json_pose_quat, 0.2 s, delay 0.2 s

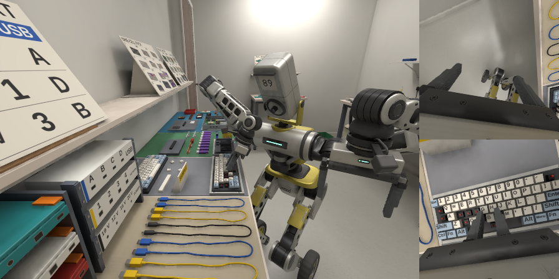R 307 -96 845, 30 -32 -90, -73 -68 0, 22. L 400 340 954, 0 0 -100, 19 -98 0, 110. Base. Camera 865 384 1239, -64 -68 -35, -72 69 -4
{"right": {"position": [0.307, -0.096, 0.845], "rotation": [0.087, 0.894, -0.389, 0.206], "gripper": 0.022}, "left": {"position": [0.400, 0.340, 0.954], "rotation": [0.002, 0.995, 0.098, -0.002], "gripper": 0.110}, "base": [0.000, 0.000, 0.000]}

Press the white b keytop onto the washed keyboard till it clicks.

{"right": {"position": [0.306, -0.095, 0.856], "gripper": 0.025}, "left": {"position": [0.400, 0.340, 0.953]}}
